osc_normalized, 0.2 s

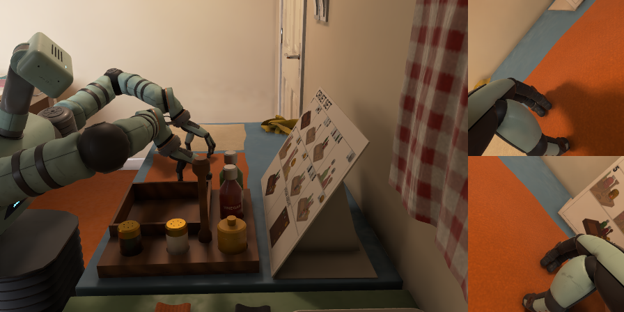R 580 69 12, 0 0 -100, 100 0 0, 43, tips 13 11 104, 18 67 105, 4 67 105. L 582 289 12, 0 0 -100, -100 1 0, 43, tips 13 -11 104, 18 -67 105, 3 -67 105. Base. Camera 693 -913 482, 0 93 -37, 100 -1 -2

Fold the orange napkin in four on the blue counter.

[0.000, 0.000, 0.000, 0.000, 0.000, 0.000, 0.15, 0.000, 0.007, 0.000, 0.000, -0.011, 0.000, 0.000, -0.015, 0.000, 0.000, 0.000, 0.000, 0.000, 0.000, 0.000, 0.15, 0.000, -0.010, -0.002, 0.000, 0.007, 0.000, 0.000, 0.011, 0.000, 0.000, 0.000, 0.000]
